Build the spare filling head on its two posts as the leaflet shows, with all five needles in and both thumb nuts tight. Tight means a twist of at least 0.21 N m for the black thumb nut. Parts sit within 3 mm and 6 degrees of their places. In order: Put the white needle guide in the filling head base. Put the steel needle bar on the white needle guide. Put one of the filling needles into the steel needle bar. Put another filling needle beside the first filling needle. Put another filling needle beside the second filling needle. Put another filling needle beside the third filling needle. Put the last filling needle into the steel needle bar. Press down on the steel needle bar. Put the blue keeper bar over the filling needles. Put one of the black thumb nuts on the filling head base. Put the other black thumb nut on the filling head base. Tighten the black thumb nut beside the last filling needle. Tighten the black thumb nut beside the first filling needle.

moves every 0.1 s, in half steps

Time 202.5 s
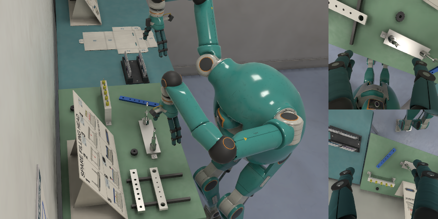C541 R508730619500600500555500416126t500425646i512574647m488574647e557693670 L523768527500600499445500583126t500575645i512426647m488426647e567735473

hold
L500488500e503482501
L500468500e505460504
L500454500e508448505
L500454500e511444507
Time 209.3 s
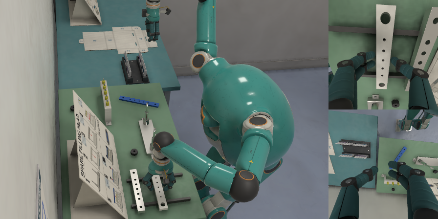C541 R504730636500600500535500406021t500480645i512519647m488519647e563693676 L519796479500600499402500478033t500525645i512475646m488475646e578732434

Lt500495500i500504500m500504500
Lt500495500i500504500m500504500
Lt500501500i500501500m500501500
Lt500489496i500507498m500507498
Lt500478490i500516494m500516494
Lt500470485i500523491m500523491
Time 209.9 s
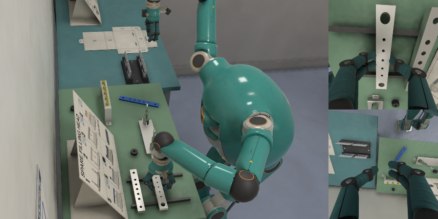C541 R504730636500600500535500406021t500480645i512519647m488519647e563693676 L519796479500600499403500478025t500520645i512478646m488478646e578732434

L500488500
L500468500i500523491m500523491
L499444503e503474505
L498426508t500473487e500468507
L493416523e487468513
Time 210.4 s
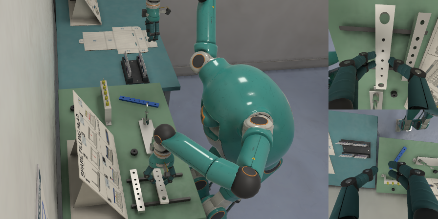C541 R504730636500600500535500406021t500480645i512519647m488519647e563693676 L519786479500600500403499478024t500519644i512478646m488478646e578728435

L488418545e464468525
L481430565e448466534
L476442580
L474456588
L472466592
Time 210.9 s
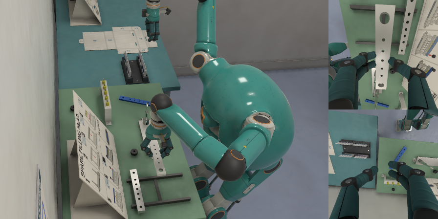C541 R504730636500600500535500406021t500480645i512519647m488519647e563693676 L513768497500600499403499478024t500519644i512478646m488478646e564720444

L471472595
L472474597
L472474597
L472476597502500499500
L471478595e450476580
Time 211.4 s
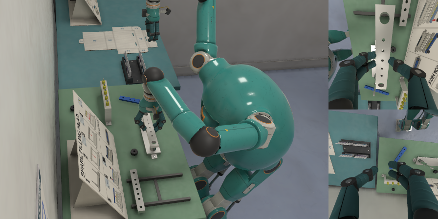C541 R504730636500600500535500406021t500480645i512519647m488519647e563693676 L506761523500600500403500478024t500519644i512478646m488478646e547715463

L471480595
L475490590
L480508578
L483520553
L491524524
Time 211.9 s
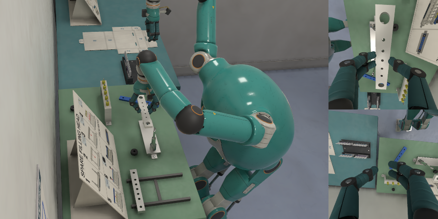C541 R504730637500600500535500406021t500480645i512519647m488519647e563693676 L500760545501600500403500478024t500519644i512478646m488478646e537712482

L499520506
L502510499
hold
hold
L519506505
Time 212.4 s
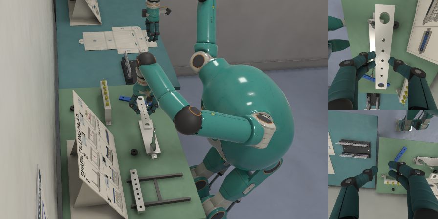C541 R504730636500600500535500406021t500480645i512519647m488519647e563693676 L500763545500600500403500478024t500519644i512478646m488478646e536714482

L537512510501500497500
L538516512502500496500
L527522509
L515530505501500497500
L506538501
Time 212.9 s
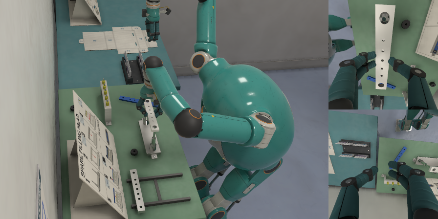C541 R504730636500600500535500406021t500480645i512519647m488519647e563693676 L507768548502600501403502478024t500519644i512478646m488478646e536715480

L500550500
L500556500
L500548500
L500530500
L500516500
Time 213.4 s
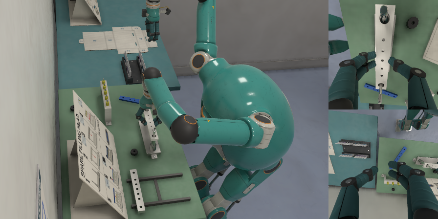C541 R504730636500600500535500406021t500480645i512519647m488519647e563693676 L507781548503600501403503478024t500519644i512478646m488478646e534722479

hold
hold
hold
L500514500
L500530500t500474488i500524490m500524490
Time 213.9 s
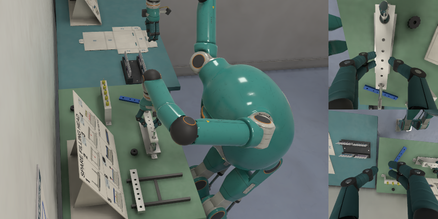C541 R504730636500600500535500406021t500480645i512519647m488519647e563693676 L507783548503600501403503478024t500519644i512478646m488478646e534722479

L500536500
L500532500
L500524500
L500518500
hold
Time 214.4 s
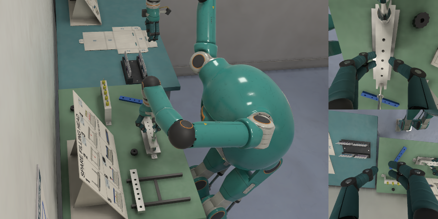C541 R504730636500600500535500406021t500480645i512519647m488519647e563693676 L507790548503600501403503478024t500519644i512479646m488479646e533727478

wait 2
Lt500480492i500518494m500518494
L500502500500498500500t500493498i500506499m500506499
Lt500501500i500499500m500499500
L500498500500500500500t500502500i500498500m500498500
L500480500t500503500i500497500m500497500
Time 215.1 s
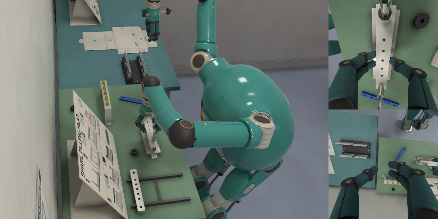C541 R504730636500600500535500406021t500480645i512519647m488519647e563693676 L507790548503600501403503477028t500522645i512477646m488477646e533726478

L500458500t500504500i500496500m500496500
L500442500t500507500i500494500m500495500
L500436500i500496500
L500434500
L500436496e512464504
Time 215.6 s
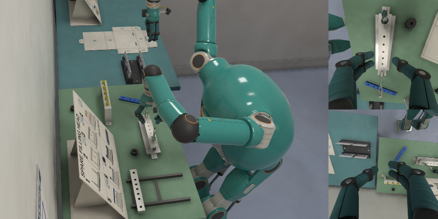C541 R504730636500600500535500406021t500480645i512519647m488519647e563693676 L507775548502600501403503477040t500529645i512471646m488472646e535719479

L496440479e518466491
L494446456t500501500
L493466427
L489486406498500501500
L488500397
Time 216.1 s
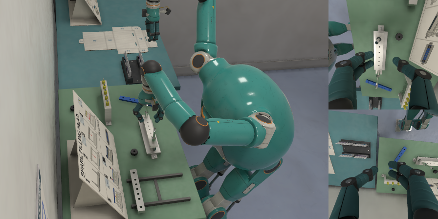C541 R504730636500600500535500406021t500480645i512519647m488519647e563693676 L506764533502600501403502477042t500530645i512471646m488471646e542715469

L487504398
L487506395
L488506397499502503500
L487506395
L487508395
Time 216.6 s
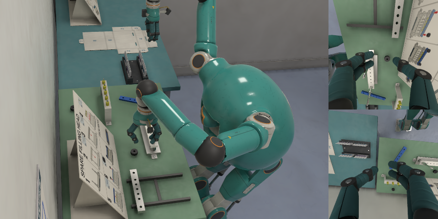C541 R504730636500600500535500406021t500480645i512519647m488519647e563693676 L502765505501600501402501478042t500530645i512471646m488471646e553720453

L487512398e538512463
L488518400e540508466
L489530406498500501500e535514469
L490546415e531528470
L492556441e520526479
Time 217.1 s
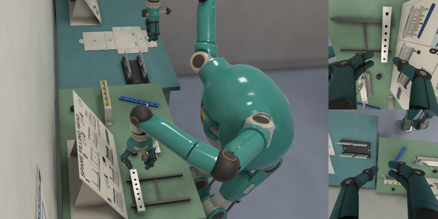C541 R504730636500600500535500406021t500480645i512519647m488519647e563693676 L499772479501600500402501478042t500530645i512471646m488471646e563724443

L496560470e512524485
L498548492499500503500e502522492
L499536498e503516493
L500516500
L502508499
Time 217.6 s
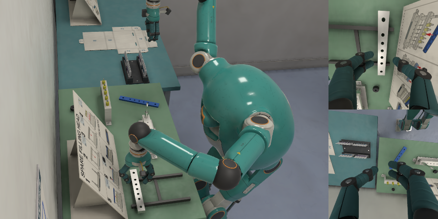C541 R504730636500600500535500406021t500480645i512519647m488519647e563693676 L498784475500600500402500478042t500530645i512471646m488471646e564729441

hold
hold
L503518498
L506536494500498500500
L506544494
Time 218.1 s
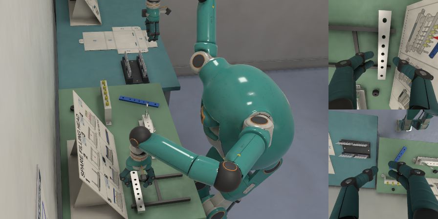C541 R504730636500600500535500406021t500480645i512519647m488519647e563693676 L499789474500600500403500477042t500530645i512471646m488471646e565731440

L503540498
L500536500
L500530500
L500518500
hold
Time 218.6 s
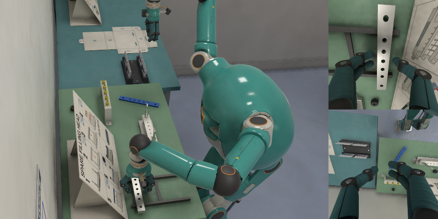C541 R504730636500600500535500406021t500480645i512519647m488519647e563693676 L499796474500600500403500477042t500530645i512471646m488471646e565734439

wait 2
Lt500496500i500504500m500504500
hold
L500500500i500504500m500504500
Lt500496500i500504500m500504500
Lt500496500i500504500m500504500
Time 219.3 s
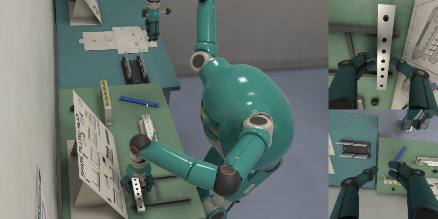C541 R504730636500600500535500406021t500480645i512519647m488519647e563693676 L499796474500600500403500477032t500525645i512476646m488476646e565734439

Li500504500m500504500
Lt500496500i500504500m500504500
Li500504500m500504500
Lt500496501i500504501m500504501
Lt500501500i500499500m500501500
Lt500490497i500507498m500507498
Lt500479490i500516493m500516493
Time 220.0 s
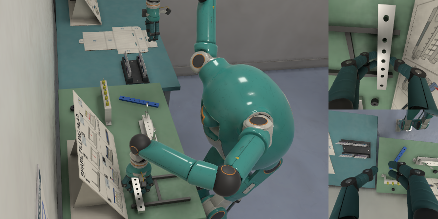C541 R504730636500600500535500406021t500480645i512519647m488519647e563693676 L499796474500600500403500477024t500521645i512480647m488481647e565734439

Lt500471485i500523490m500522490
Lt500473486
L500488500t500472486i500522491m500523491
L500468500
L499446510i500523491
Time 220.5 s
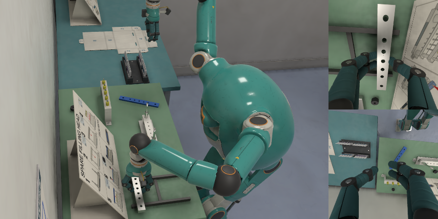C541 R504730636500600500535500406021t500480645i512519647m488519647e563693676 L499794474500600500403500477020t500518644i512482646m488482646e565733439

L499430529m500523490
L499430552
L499438571
L500448584e461470536
L500454592e459472540
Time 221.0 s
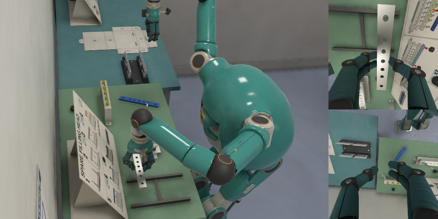C541 R504730636500600500535500406021t500480645i512519647m488519647e563693676 L499778489499600500403499477020t500518644i512482646m488482646e559726445

L500458592e456476543
L498458593e457474548
L498460593e459472551
L501460593e461472555
L500460592e460470562
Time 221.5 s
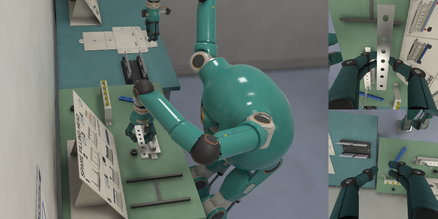C541 R504730636500600500535500406021t500480645i512519647m488519647e563693676 L499767514500600500403499477020t500518644i512482646m488482646e548719458

L498460593
L499462594
L499466594
L499476587
L499494575
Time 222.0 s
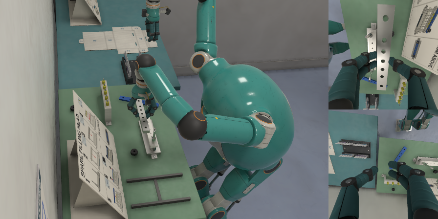C541 R504730636500600500535500406021t500480645i512519647m488519647e563693676 L499759539500600500403500477020t500518644i512482646m488482646e539713477

L499510552
L500520523
L500518504t500474487i500523490
hold
hold
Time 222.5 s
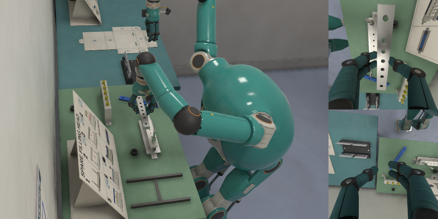C541 R504730636500600500535500406021t500480645i512519647m488519647e563693676 L499763546499600500403500477020t500518644i512482646m488482646e536714482

hold
hold
L518500503
L535506507501500497500
L541510510500500496500
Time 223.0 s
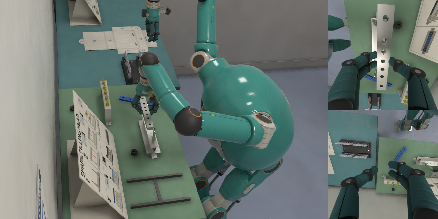C541 R504730636500600500535500406021t500480645i512519647m488519647e563693676 L503764547500600500403501477020t500518644i512482646m488482646e537714481

L540512511500500496500
L526514508
L508518502
L500520500
L500518500
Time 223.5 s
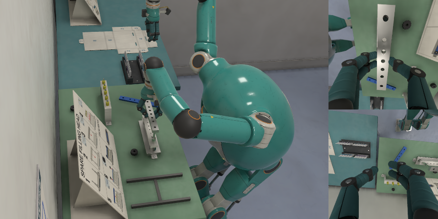C541 R504730636500600500535500406021t500480645i512519647m488519647e563693676 L508769548502600500403502477020t500518644i512482646m488482646e536716480

L503510501
L503504501
L499500498
L498500497500498500500
L499498498
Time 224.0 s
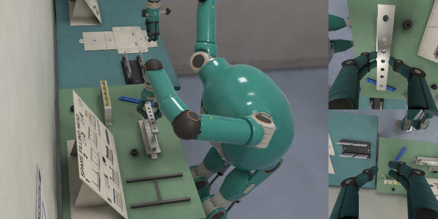C541 R504730636500600500535500406021t500480645i512519647m488519647e563693676 L508771548502600500403502477020t500518644i512482646m488482646e536717479

L503498501
L501498502500502500500
L498498501500504500500
L499498503
L503498501
